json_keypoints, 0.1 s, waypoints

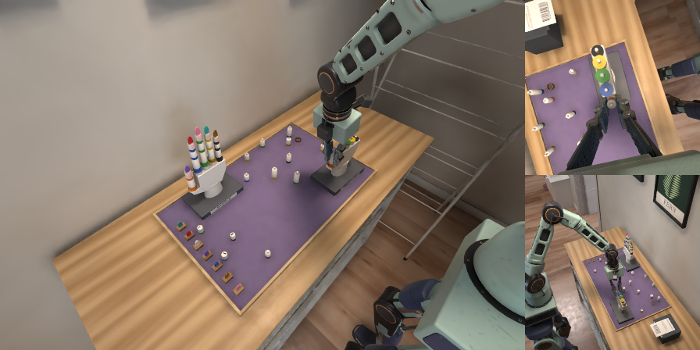R 454 -104 131, -1 -24 -97, -100 5 0, 17. Base. Camera 219 416 658, 47 -47 -75, -71 -71 0
{"arm": {"points": [454.9, -75.0, 247.8, 472.7, -104.7, 131.4, 435.3, -102.8, 131.2]}, "base": [0.0, 0.0, 0.000]}

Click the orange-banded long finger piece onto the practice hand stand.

{"arm": {"points": [455.7, -75.4, 251.8, 464.0, -104.2, 135.1, 444.0, -103.2, 135.2]}, "base": [0.4, 0.3, 0.000]}
